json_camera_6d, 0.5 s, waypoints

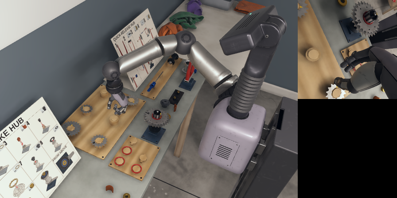R -146 42 1221, -53 60 60, 84 48 26, 21, tips 13 23 104, 20 56 105, 5 57 106, -8 34 55. Base. Camera 1816, 10 -75 -66
{"arm": {"position": [-0.146, 0.042, 1.221], "rotation": [0.126, -0.639, 0.759, 0.838, 0.477, 0.263], "gripper": 0.021, "thumb": [0.013, 0.023, 0.104], "index": [0.020, 0.056, 0.105], "middle": [0.005, 0.057, 0.106], "ring": [-0.008, 0.034, 0.055]}, "base": [0.000, 0.000, 0.000]}

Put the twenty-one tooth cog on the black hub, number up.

{"arm": {"position": [-0.281, 0.088, 1.248], "rotation": [-0.092, -0.658, 0.748, 0.613, 0.554, 0.563], "gripper": 0.022, "thumb": [0.013, 0.021, 0.104], "index": [0.020, 0.057, 0.105], "middle": [0.005, 0.057, 0.105], "ring": [-0.008, 0.034, 0.055]}, "base": [0.000, 0.000, 0.000]}
